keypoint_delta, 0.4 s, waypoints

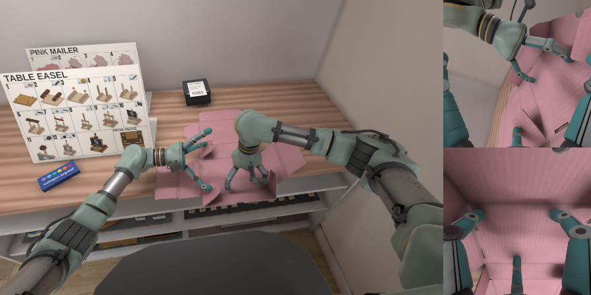R 76 607 402, -1 100 1, -93 -1 37, 121, tips 0 -69 147, 59 34 147, -60 34 147. L -31 533 438, 99 8 14, 8 52 -85, 142, tips 0 109 127, 95 -55 129, -94 -55 129. Base. Head -8 49. Camera 1403, 0 75 66, 100 0 0

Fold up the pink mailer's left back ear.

R500514498488499504516501492t500502501i499503500m508497502 L510522502500499499502499498t500500500i500500500m499498499 B500500500
